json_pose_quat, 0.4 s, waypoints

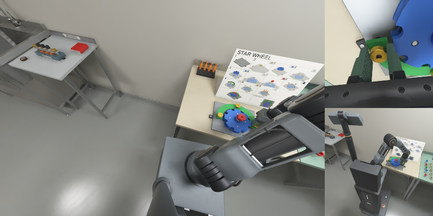R 339 -290 64, 0 0 -100, 28 96 0, 27. Base. Head 12 60. Camera 5 180 638, 49 10 -87, 21 -98 0
{"arm": {"position": [0.339, -0.290, 0.064], "rotation": [0.000, -0.143, -0.990, 0.000], "gripper": 0.027}, "base": [0.000, 0.000, 0.000], "head": [0.210, 1.049]}

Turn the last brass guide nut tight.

{"arm": {"rotation": [0.000, -0.293, -0.956, 0.000], "gripper": 0.037}}
